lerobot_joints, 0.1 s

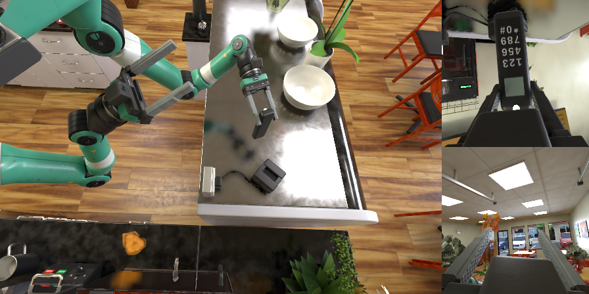R joints -56 22 141 -2 -47 11, 266 179 1688, 53 73 44, 84 -52 -16, 80. L joints 50 27 102 -109 98 -50, 425 355 1422, 78 -53 -34, 56 83 -1, 48. Torso joints 639. Base. Camera 482 -4 1967, -20 33 -92, 82 58 3
{"right_j1.pos": -55.8, "right_j2.pos": 21.9, "right_j3.pos": 141.2, "right_j4.pos": -2.5, "right_j5.pos": -47.1, "right_j6.pos": 11.1, "right_grip.pos": 100, "left_j1.pos": 50.3, "left_j2.pos": 27.1, "left_j3.pos": 102.5, "left_j4.pos": -108.5, "left_j5.pos": 98.5, "left_j6.pos": -50.4, "left_grip.pos": 60, "t1.pos": 638.8, "forward.pos": 0.0, "left.pos": 0.0, "turn_left.pos": 0.0}

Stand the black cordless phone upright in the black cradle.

{"right_j1.pos": -55.7, "right_j2.pos": 21.9, "right_j3.pos": 141.2, "right_j4.pos": -2.3, "right_j5.pos": -47.1, "right_j6.pos": 11.0, "right_grip.pos": 100, "left_j1.pos": 43.2, "left_j2.pos": 31.1, "left_j3.pos": 97.7, "left_j4.pos": -108.3, "left_j5.pos": 100.7, "left_j6.pos": -52.2, "left_grip.pos": 47, "t1.pos": 638.9, "forward.pos": 0.1, "left.pos": 0.2, "turn_left.pos": 0.0}
